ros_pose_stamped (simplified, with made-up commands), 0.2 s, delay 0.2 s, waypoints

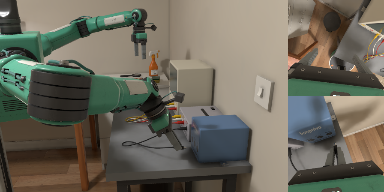R 533 -418 62, 45 -22 -86, -43 -90 1, 10. L 638 253 253, 0 0 -100, 0 -100 0, 110. Base. Camera 190 -1093 470, 31 90 -30, 94 -33 -2
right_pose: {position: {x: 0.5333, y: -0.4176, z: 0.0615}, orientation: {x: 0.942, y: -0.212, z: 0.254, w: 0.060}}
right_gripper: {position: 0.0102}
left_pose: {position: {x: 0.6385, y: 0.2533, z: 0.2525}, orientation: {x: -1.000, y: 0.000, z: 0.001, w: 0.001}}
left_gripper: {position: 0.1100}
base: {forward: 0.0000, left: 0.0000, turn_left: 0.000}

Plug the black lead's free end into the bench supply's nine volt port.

right_pose: {position: {x: 0.5363, y: -0.4161, z: 0.0541}, orientation: {x: 0.952, y: -0.160, z: 0.258, w: 0.044}}
right_gripper: {position: 0.0003}
left_pose: {position: {x: 0.6387, y: 0.2544, z: 0.2524}, orientation: {x: -1.000, y: 0.000, z: 0.001, w: 0.000}}
base: {forward: 0.0004, left: -0.0005, turn_left: 0.000}
